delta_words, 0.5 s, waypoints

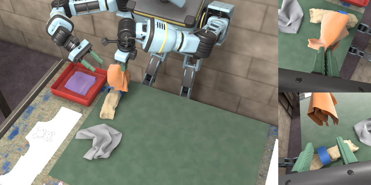R -231 1095 1125, 75 47 -46, -53 2 -85, 50. L -97 1015 1024, -12 99 5, 37 -1 93, 4. Base. Camera 2158, -3 75 66, 100 3 0

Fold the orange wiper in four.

L left 1 tipaway 0 close 4 B500562500
